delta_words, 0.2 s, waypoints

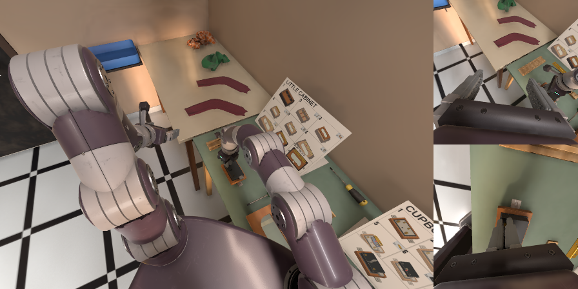R 54 805 475, 0 100 0, 70 0 71, 8. L -200 550 473, 17 66 73, 96 5 -27, 94. Base. Camera 861, 0 81 59, 100 0 0

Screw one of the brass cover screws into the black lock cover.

R up 1 cw 11 tipright 1 close 8 L right 0 tipaway 0 B500500500
